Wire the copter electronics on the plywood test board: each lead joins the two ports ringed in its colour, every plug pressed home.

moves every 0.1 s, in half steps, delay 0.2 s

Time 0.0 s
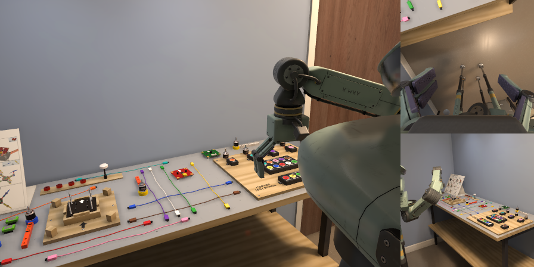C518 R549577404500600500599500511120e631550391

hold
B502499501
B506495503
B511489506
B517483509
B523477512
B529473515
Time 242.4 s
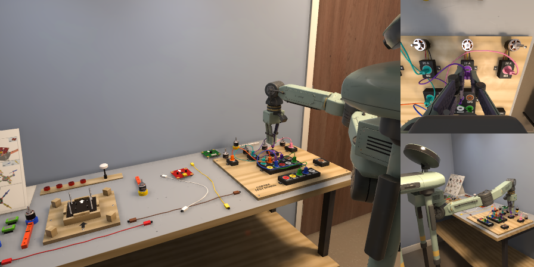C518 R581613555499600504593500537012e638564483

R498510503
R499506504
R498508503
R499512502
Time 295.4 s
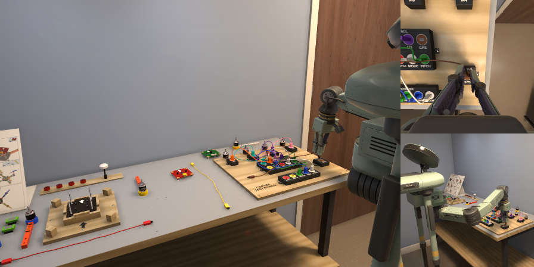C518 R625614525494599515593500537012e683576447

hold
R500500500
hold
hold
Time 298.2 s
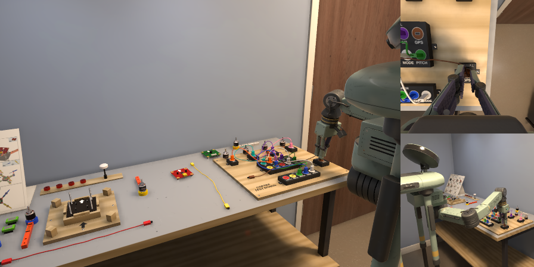C518 R626617522494599515593500537013e685577445

hold
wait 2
R500482500
R498462499
R492432497499506502500
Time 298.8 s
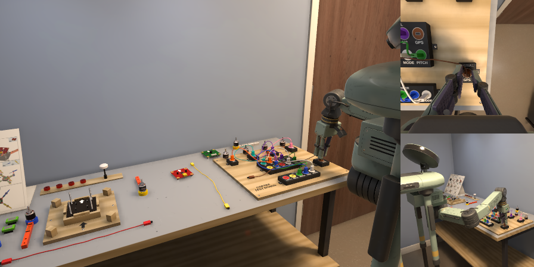C518 R626616522494599514593500537019e685577445

R480418494497514501500
R449428483493538503500
R414452470492562505500
R385478461490582505500
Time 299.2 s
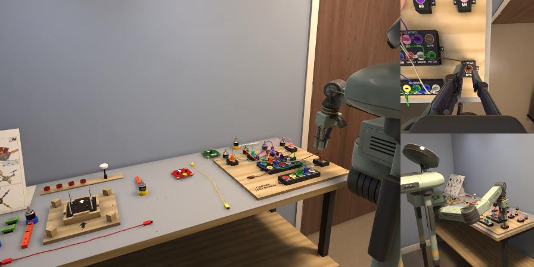C518 R623602521495599514595501530019e681567448

R368490454488594507500
R360498452488602504500
R363498454489602502500e421430549
R366498456491598503500e412430543
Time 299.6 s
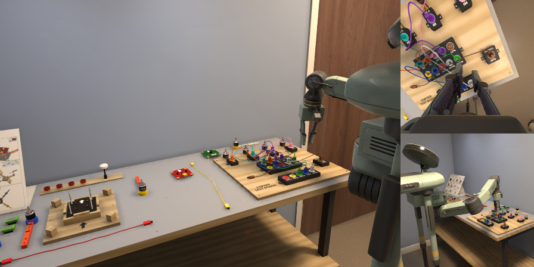C518 R599597513498600509596505471019e670555458

R369502455493598503500e412468555
R381518458494590501500e419516566
R390540464494582501500e425530563
R415566473496564502500e443546554
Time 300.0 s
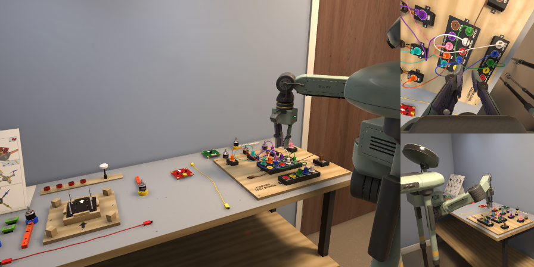C518 R568598502502600503548501412019e651548470

R432580477499550504500e460552543
R455570485499534504500
R475544491499520504500
R486522496501512503500
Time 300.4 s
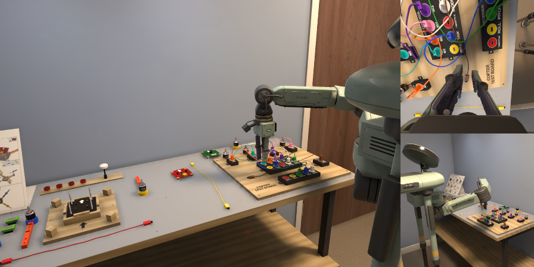C518 R554611498501600500515500401019e641556478

R492514497499506502500
R496508499
hold
hold
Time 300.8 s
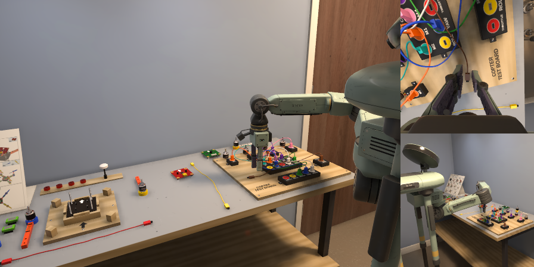C518 R551616497500600500507500400019e640558479

hold
hold
R491518499
R481534500
R482540498500502500500
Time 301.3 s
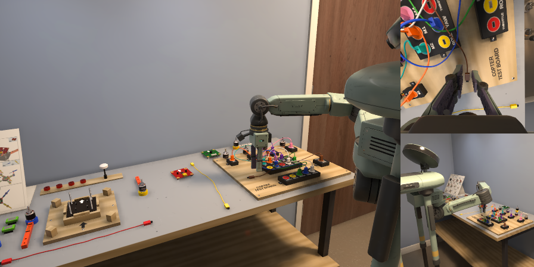C518 R551616497500600500507500400019e640558480

R490534501
R497524501
R498512499
R500506500
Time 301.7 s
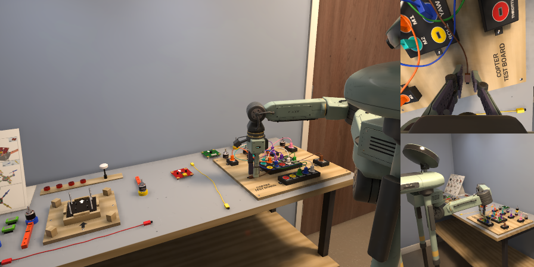C518 R549624497500600500506500400019e637561482

R500502500
hold
R500500500500500500491
hold
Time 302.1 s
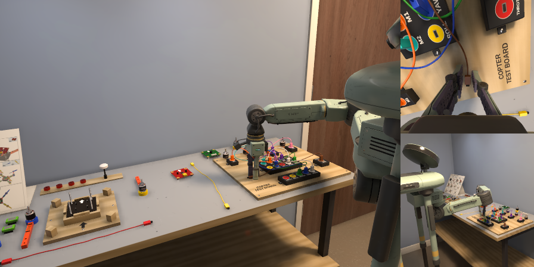C518 R548625497500600500506500400019e638562482

hold
hold
hold
hold
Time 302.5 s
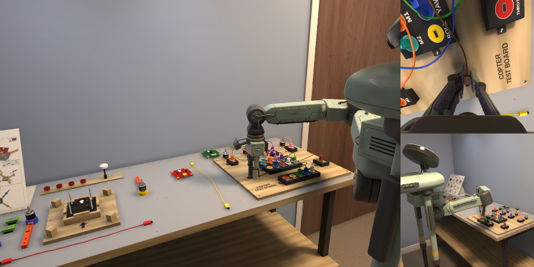C518 R548625497500600500506500400013e638562482

R500482500
R502462501500498500500
R507438507504490498500
R515420517506476494500
R533418538510452485500
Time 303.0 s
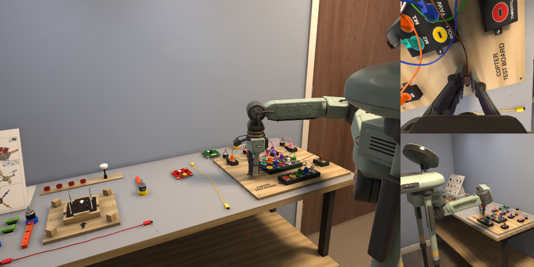C518 R549618497500600501509501400013e638558481

R548428555514428478500
R559440567516414475500
R563450575517408473500
R566468579521404478500
